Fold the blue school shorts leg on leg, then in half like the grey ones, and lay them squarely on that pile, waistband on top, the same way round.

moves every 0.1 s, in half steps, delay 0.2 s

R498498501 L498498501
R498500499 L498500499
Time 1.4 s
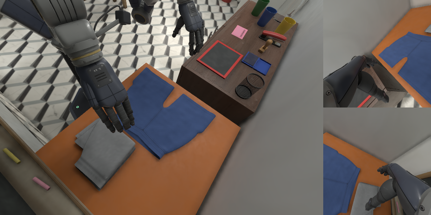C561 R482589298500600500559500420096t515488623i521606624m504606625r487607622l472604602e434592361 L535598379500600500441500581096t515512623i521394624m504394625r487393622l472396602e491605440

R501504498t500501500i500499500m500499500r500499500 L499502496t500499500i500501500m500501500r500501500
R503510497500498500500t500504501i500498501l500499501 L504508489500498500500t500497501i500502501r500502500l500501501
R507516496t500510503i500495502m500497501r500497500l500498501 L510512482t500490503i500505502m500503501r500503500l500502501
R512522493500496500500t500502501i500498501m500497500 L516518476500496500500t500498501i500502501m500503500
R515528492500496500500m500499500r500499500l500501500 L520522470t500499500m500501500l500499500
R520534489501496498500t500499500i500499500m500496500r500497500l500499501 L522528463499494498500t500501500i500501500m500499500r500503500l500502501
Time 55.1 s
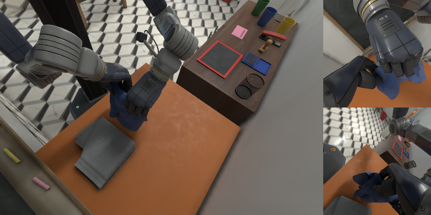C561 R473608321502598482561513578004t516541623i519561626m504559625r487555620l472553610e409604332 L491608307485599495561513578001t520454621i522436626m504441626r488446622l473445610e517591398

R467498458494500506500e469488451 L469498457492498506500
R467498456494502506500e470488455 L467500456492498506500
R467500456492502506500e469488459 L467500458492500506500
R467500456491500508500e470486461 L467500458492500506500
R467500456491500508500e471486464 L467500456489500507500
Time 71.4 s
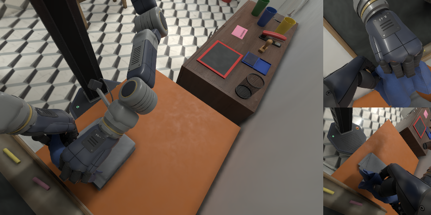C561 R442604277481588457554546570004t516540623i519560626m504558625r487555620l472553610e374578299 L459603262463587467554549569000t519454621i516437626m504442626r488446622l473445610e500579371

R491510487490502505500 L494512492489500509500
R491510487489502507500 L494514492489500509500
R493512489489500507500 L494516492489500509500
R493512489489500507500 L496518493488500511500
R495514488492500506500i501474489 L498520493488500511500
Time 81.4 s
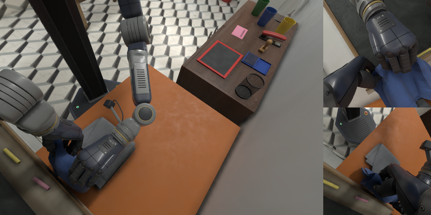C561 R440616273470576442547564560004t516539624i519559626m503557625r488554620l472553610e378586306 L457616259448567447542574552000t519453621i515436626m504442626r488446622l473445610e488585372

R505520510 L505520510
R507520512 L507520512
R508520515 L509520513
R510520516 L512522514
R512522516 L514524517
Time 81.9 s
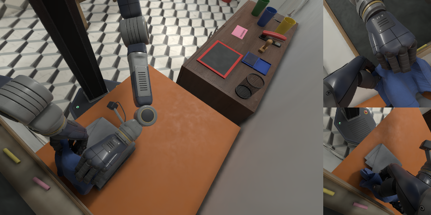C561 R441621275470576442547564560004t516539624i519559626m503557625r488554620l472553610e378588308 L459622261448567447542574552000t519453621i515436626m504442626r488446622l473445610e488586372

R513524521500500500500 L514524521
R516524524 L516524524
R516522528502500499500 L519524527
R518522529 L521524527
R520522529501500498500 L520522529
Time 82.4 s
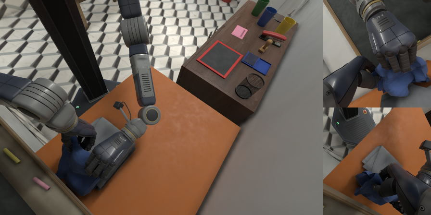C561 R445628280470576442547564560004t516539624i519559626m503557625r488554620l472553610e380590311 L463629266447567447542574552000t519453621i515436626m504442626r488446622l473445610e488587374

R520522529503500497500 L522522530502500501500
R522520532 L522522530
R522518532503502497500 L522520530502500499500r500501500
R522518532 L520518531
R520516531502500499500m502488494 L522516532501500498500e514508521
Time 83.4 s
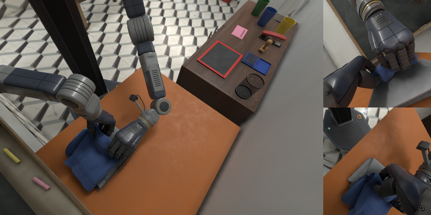C561 R456639295474580446550559563004t516539624i519559626m504557625r488555620l472553610e386593316 L474640281449569449542572554000t519453621i516436626m504442626r488447622l473445610e492592384

R513506521 L515506519
R509506517 L511504518501500498500
R508504515 L508504515
R505500510 L504502507501500498500
hold
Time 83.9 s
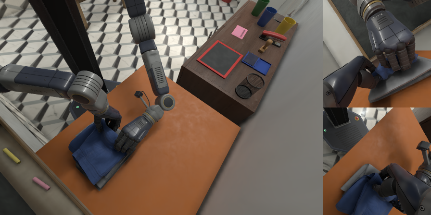C561 R460641301474581447550558564004t516539624i519559626m504557625r488555620l472553610e388593316 L478642286449570450544571555000t519453621i516436626m504442626r488447622l473445610e493593388

hold
L499498502
hold
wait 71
R499500504501500498500 Lt501473484i504526490
Rt503532484i500478491m500490496l500501500 Lt500479489i504521492m500510495
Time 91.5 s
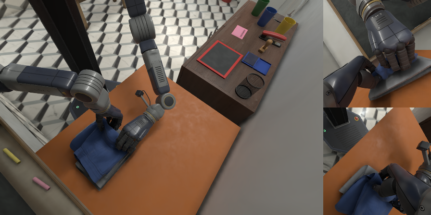C561 R461641301474581447550558564004t516539624i519559626m504557625r488555620l472553610e388593316 L479643287450570450544571555000t519453621i516436626m504442626r488447622l473445610e493593388

R499498502t501515494i501488496m500496498r500502501l500505500 Lt499484493i505519494m500508496
R499496502t499499500i502498499m500501500r500505501l500507500 L501496502t498489495i504517495m501507497r500499500l500499500
Rt500496501i505500500m501502500r500505501 Lt496500500i502511497m501503498r500496500l500496500
Rt499496500i503500499r500504501l500505500 Lt494509502i501505498m501500499r500494500l500494500
Rt499497500m500501499l500504500 L498498501t494511503i502503499m500498500r500494499l500494500
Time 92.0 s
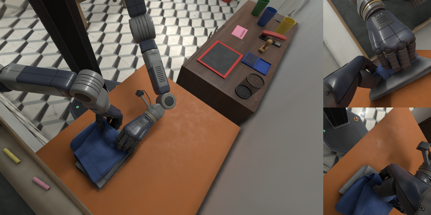C561 R461641301475582448551557565009t516536624i520560626m504559626r487559621l472559610e388593317 L479642287450570450544571555001t521455622i519437626m504442626r487445622l473444610e493593389

Rt499496500i501502499m500503499r500502500l500504500 L498496501t494511502i502500500m500496500r500495500l500494500
Rt499496500r500502500l500503500 Lt496509501i501499500
R499498502t500494500i500505500m500504500r500504500l500504500 L499496504t497509500i500496500m500496500r500496500l500495500
R499496502t500497500i499503500r500503500 L499494504t500501500i500498500m500499500r500498500l500498500
Rt501497500i499504500m500504500r500504500l500505500 Lt501502500i500495500m500496500r500495500l500495500
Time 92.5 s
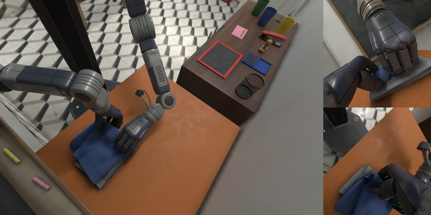C561 R461641302475581448551557564018t514529624i522562625m504563625r487563622l472564610e388593317 L479642287450570450544571555018t514471625i522438625m504437625r487438622l472435610e493594389

R499496502i499503500r500503500 L499496502t501500500i500498500m500498500r500497500l500498500
Rt500496500i500505500m500505500r500505500l500506500 L499494502t501505500i500494500m500494500r500494500l500494500
R499496502t500498500i500503500m500502500r500503500l500503500 L499492502t501501500i500499500m500498500r500498500l500499500
Rt500494500i500506500m500506500r500506500l500506500 L501492504t500506500i500493500m500493500r500493500l500493500
R501496504t500498500i500502500m500502500r500502500l500502500 L501492504t500501500i500499500m500499500r500499500l500499500
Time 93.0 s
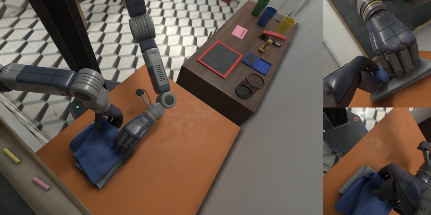C561 R461640302475581448551557564029t515525624i521569625m504569625r487569622l472572610e388593317 L479640287450570450544571555027t515474625i521432625m504432625r487432622l472430610e493594390

R501496504t500493500i500506500m500506500r500506500l500506500 L501492504t500507500i500493500m500493500r500493500l500493499
R501496504t500498500i500502500m500502500r500502500l500502500 L501492504t500501500i499499500m500499500r500499500l500499499
R501496504t500494500i500505500m500506500r500505500l500505500 L501494504t500507500i499493500m500494500r500494500l500494500
R503496505t500498500i500502500m500502500r500502500l500502500 L501494504t500501500i500499500m500499500r500499500l500499500
R505496506t500496500i500504500m500504500r500504500l500504500 L504494507t500505500i500495500m500495500r500495500l500495500
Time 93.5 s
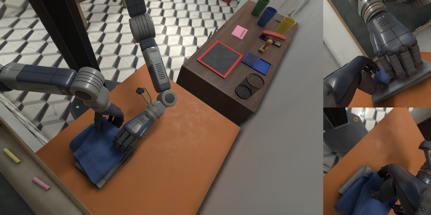C561 R461639302475581448551557564040t515520624i521574625m504574625r487575622l472577610e389593316 L479639288450570450544571555038t515479625i521427625m504427625r487426622l472424609e493595391

R504496507 L506496508t500501500i500499500m500499500r500499500l500499500
R507498512t500497500 L507496511t500504500i500497500m500497500r500497500l500497500
R510498516i500502500m500502500r500502500l500502500 L508496515502500499500t500501500i500499500m500499500r500499500l500499500
R511496518m500501500 L511496518t500503500i500498500m500498500r500498500l500498500
R513496521502500499500 L515496519
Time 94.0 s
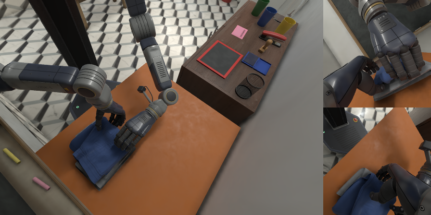C561 R463639305475581448551557564048t515515624i521578625m504578625r487579622l472581610e391593316 L481638290450571450544570556047t515484625i521422626m504422626r487422622l472420609e493595394

R513496521 L515496519
R513496521 L514496521
R513496521501500498500 L514494521502500499500
R513494521502500499500 L515494519
R512490522502500499500 L515492519
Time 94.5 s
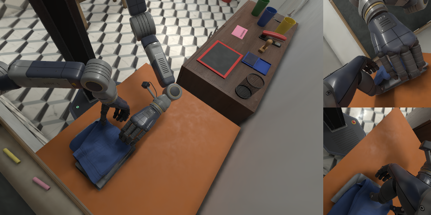C561 R467638310475582449551556565050t515515624i521579625m504579625r487580622l472582610e394592316 L486637295450572451544569557050t515486625i521421626m504421626r487421622l472419609e493597398

R512488522502500499500 L517490520501500498500
R512486522503500497500 L519488520
R512486522 L519486520502500499500
R509486524503500497500 L519484520
R509484524503500497500 L521484521502500499500
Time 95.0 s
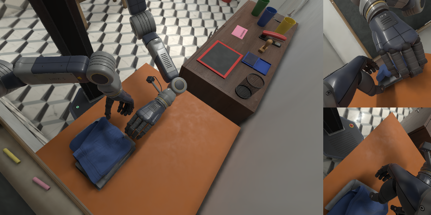C561 R471635316477584451552553567050t515515624i521579625m504579625r487580622l472582610e397592316 L491635301452573452545568558050t515486625i521421626m504421626r487421622l472419609e493598401

R508484521503500497500 L521484521503502497500
R507482519503500497500 L521484521503500497500
R505482518505500497500 L523482522503500497500e510498514
R504480520505500497500 L523480522503500497500
R502478520504500495500 L523478522506500495500
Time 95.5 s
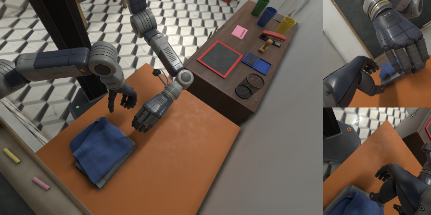C561 R473631321479586454554549568050t515515624i521579625m504579625r487580622l472582610e399591316 L497631306453575454547565559050t515486625i521421626m504421626r487421622l472419609e494598405

R501476517504500495500 L522476524506500495500
R499476516506500495500 L525474522506500495500
R500476519506500495500 L525474520506500495500
R499476518506500495500 L525474520506502495500
R499476516506500495500 L523476522506502495500
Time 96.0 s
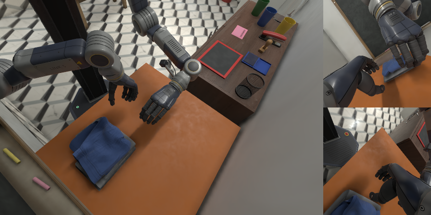C561 R474624327483589458556543571050t515515624i521579625m504579625r487580622l472582610e400591317 L505624312457580458549560563050t515486625i521421626m504421626r487421622l472419609e496598408

R499484510505500497500 L514482515505500497500
L505492506
R498498501
hold
hold
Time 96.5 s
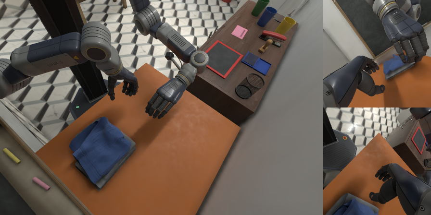C561 R474621329485591461556541572050t515515624i521579625m504579625r487580622l472582610e400591317 L508622315458582460550557564050t515486625i521421626m504421626r487421622l472419609e497597408

hold
L499498502
L501498502
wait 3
Lt503499500i500497500
Lt524490500i501488500m500491501r500497500
Lt547466489i503459490m500474503r499482500l498493499
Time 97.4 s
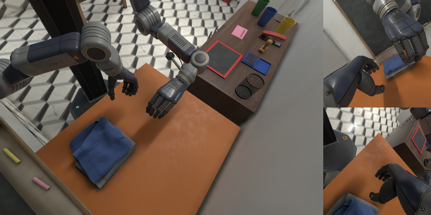C561 R474621329485591461556541572050t515515624i521579625m504579625r487580622l472582610e400591317 L508622315458581460550557564050t515486625i521421626m504421626r487421622l472419609e497597408

Lt551444472i504450482m500443490r497462495l495483495
Lt529431457i504455477m500440479r496447483l491470485
Lt496439458i503473480m501456476r496455477l491469480
Lt485463474i502487488r498478486l494480485
Li501494493m500492492r499490491
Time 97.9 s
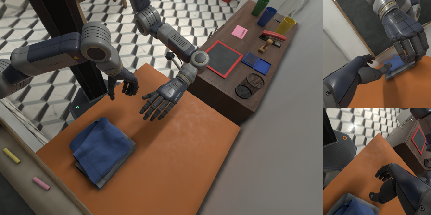C561 R474621329485591461556541572050t515515624i521579625m504579625r487580622l472582610e400591317 L508622315458581460550557564045t574423592i525366607m504360614r484374613l465396601e497597408

Lt492495498r500495495l499495495
Rt500499500 Lr500495495
R498498499501502498500 L494500498l499497497
R496494499503504497500i500501500m500501500r500501500l501501499 L492504493t499499499l499498498
R494490498504508495500t500499500 L490506491501500498500
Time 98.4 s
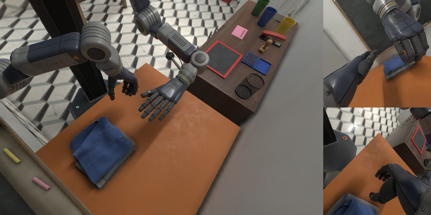C561 R474621329485591461556541572050t515514624i521579625m504579625r487580622l472582610e400591317 L508622315458581460550557564030t556396575i527357597m504347602r483356598l461379586e497597408

R492486498504510495500t500498500i500502500m500502500r500502500l500502500 L489508488
R493484496506512494500m500502500 L486512485
R492480493509514490500t500497500i500503500m500503500r500503500l500502500 L482514482
R490478493510516488500 L479514479499498498500
R489474495512518489500t500496500i500503500m500503500r500503500l500503500 L478516476
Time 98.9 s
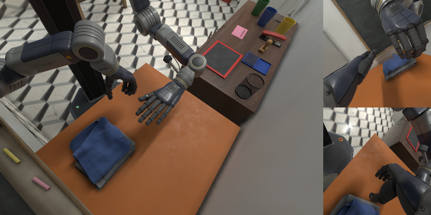C561 R473618328486593467565534568054t515513624i521581625m504581625r487582622l472584609e396593319 L505624312458582461551557565029t555396574i527357597m504347602r483355597l460377585e497597407

R490472493512520489500 L477518474
R488472492512522487500t501496500i500504500m500504500r500504500l501500501 L475518471
R486470490513524485500l500501500 L473520471499498498500
R486470491515524486500t500496500i500504500m500504500r500504500l501502500 L472522468
R488470492514524488500l500504499 L468522467
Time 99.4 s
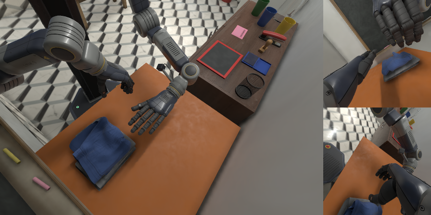C561 R471611326493598480580518558063t515508624i521586625m504586625r487586622l473587610e390596324 L500629304459582460551557565029t555396574i527357597m504347602r483355597l460377585e496597403

R488470492512524487500t500496500i500503500m500504500r500503500l500505499 L467520465499498498500
R488470492512522487500 L463520464499498496500
R488472492512522487500t500497500i500503500m500503500r500503500l500503499 L459522464499498496500
R487474494512520487500 L449522468
R489478495510518488500t500497500i500503500m500502500r500503500l499504499 L440520471499498498500e489500488
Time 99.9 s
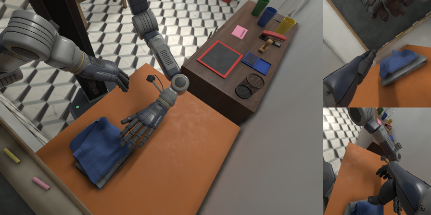C561 R468603324503600494593499538073t515503624i521590625m504591625r487591622l473591608e386599330 L490636293462583459552555566029t555396574i527357597m504347602r483355597l460377585e495596398

R491480495509516490500t500498500m500502500 L436520476497498497500
R490482497509514492500t500498500i500502500m500502500r500502500l500502499 L437520481497498495500
R492484498506512494500 L440518486
R494488498504508495500t500499500m500501500 L446516492499498498500
R496492499503506497500 L453516498499496498500
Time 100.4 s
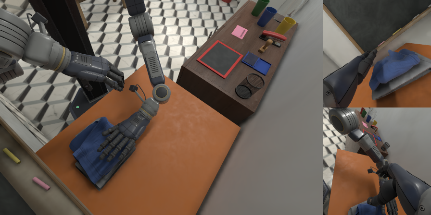C561 R466598323511599501596489524079t515500624i521593625m504593625r487594622l473593608e384601336 L475642287465584458552554566029t555396574i527357597m504347602r483355597l460377585e490597395

L453514502499498498500
L454514507499498498500
L458512508499498498500
L462512509
L469512507501500498500
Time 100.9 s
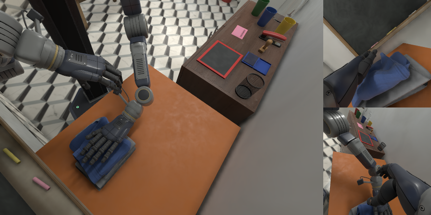C561 R466596322514599503597486520080t515499624i521594625m504594625r487594622l473593608e384601336 L461647286468584457552554567029t555396574i527357597m504347602r483355597l460377585e485599398

L477512506
L488514507
L494514506
L494514505
L495514503
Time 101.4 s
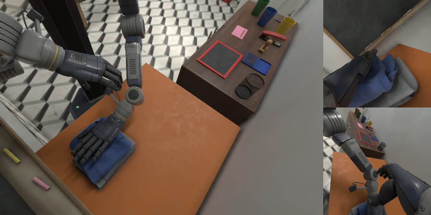C561 R466596322513599503597486520080t515499624i521594625m504594625r487594622l473593608e384601336 L456650288469585457552553567029t555396574i527357597m504347602r483355597l460377585e483600399

L498514501
L499514502
L499512502
L499512504
L499512502
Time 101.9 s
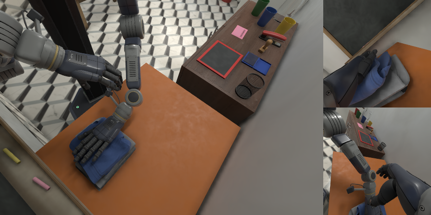C561 R466596322513599503597486520080t515499624i521594625m504594625r487594622l473593608e384601336 L455655288469585457553553567029t555396574i527357597m504347602r483355597l460377585e483599397

L498510501
L498508501
L499508502
L499506502t500501501
L499504502
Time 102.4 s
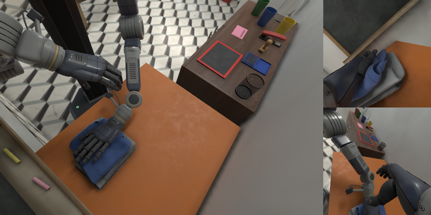C561 R466596322513599503597486520080t515499624i521594625m504594625r487594622l473593608e384601336 L455658288469585457553553567029t555396574i527357597m504347602r483355597l460377585e482599396

L499502502
Lt501500500
hold
hold
hold
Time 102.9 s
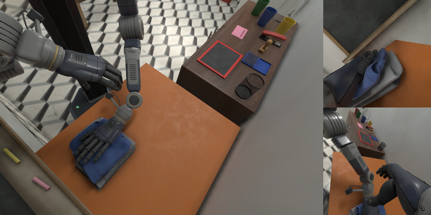C561 R466596322513599503597486520080t515499624i521594625m504594625r487594622l473593608e384601336 L455658288469585457553553567030t556396575i527357597m504347602r483355597l460377585e482599396

Lt501500500
R501498502 L501500502
Lt501500499
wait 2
Lt499500500
Lt498500500
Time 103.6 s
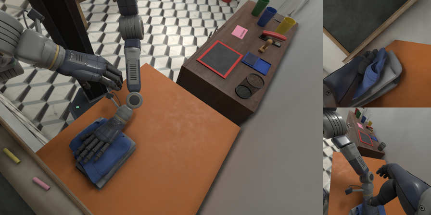C561 R466596322513599503597486520080t515499624i521594625m504594625r487594622l473593608e384601336 L455659288469585457553553567030t557396574i527357597m504347602r483355597l460377585e482599396

hold
Lt499500501
L499502502501500498500
hold
L498502501501500498500
L498502499502500499500
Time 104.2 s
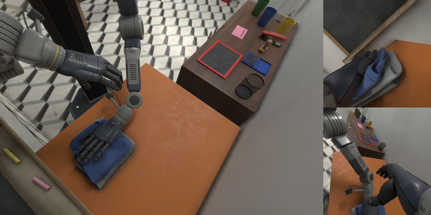C561 R466596322513599503597486520080t515499624i521594625m504594625r487594622l473593608e384601336 L455659288470585458553552567030t555396575i527357597m504347602r483355597l460377585e482599396

hold
R499500502 L499500502t501500500
hold
hold
hold
Lt501500499
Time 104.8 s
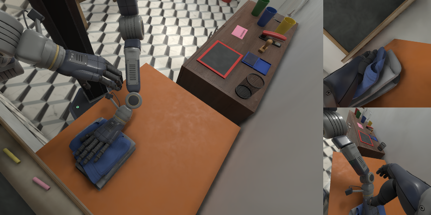C561 R466596322513599503597486520080t515499624i521594625m504594625r487594622l473593608e384601336 L455659288470586459553551568030t556396574i527357597m504347602r483355597l460377585e482599395

hold
Lt500500499
Lt499500500
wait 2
L499496502
L499490502
L499488502
L499486502t500500501
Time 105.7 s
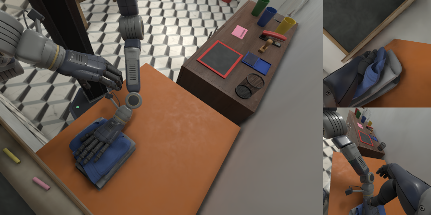C561 R466596322513599503597486520080t515499624i521594625m504594625r487594622l473593608e384601336 L455659288470586459553551568030t555396574i527357597m504347602r483355597l460377585e482599396

L499482502
L501480502
L501478502
L501478502t501500500
L501476502e510500507
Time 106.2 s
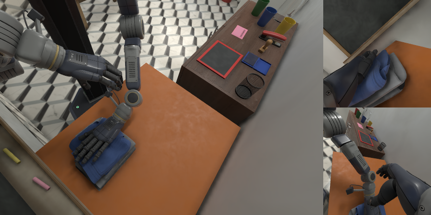C561 R466596322513599503597486520080t515499624i521594625m504594625r487594622l473593608e384601336 L455655288470586459553551568030t556396575i527357597m504347602r483355597l460377585e483599398

L503474503
L506472502
L505474506t498499500
L508474507
L515472511502500501500
